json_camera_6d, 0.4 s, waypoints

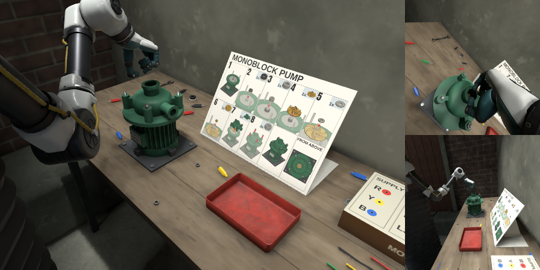R -174 -168 845, 3 85 53, 54 -46 70, 9, tips 18 30 106, 18 64 108, 6 44 74, -10 40 66, -21 39 59. Base. Camera 592, -1 -82 -57
{"arm": {"position": [-0.174, -0.168, 0.845], "rotation": [-0.840, -0.266, 0.473, 0.542, -0.459, 0.704], "gripper": 0.009, "thumb": [0.018, 0.030, 0.106], "index": [0.018, 0.064, 0.108], "middle": [0.006, 0.044, 0.074], "ring": [-0.010, 0.040, 0.066], "little": [-0.021, 0.039, 0.059]}, "base": [0.000, 0.000, 0.000]}

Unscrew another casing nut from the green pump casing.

{"arm": {"position": [-0.158, -0.186, 0.903], "rotation": [-0.467, -0.427, 0.774, 0.884, -0.253, 0.394], "gripper": 0.009, "thumb": [0.018, 0.030, 0.106], "index": [0.017, 0.064, 0.108], "middle": [0.006, 0.043, 0.074], "ring": [-0.010, 0.040, 0.066], "little": [-0.021, 0.039, 0.059]}, "base": [0.000, 0.000, 0.000]}
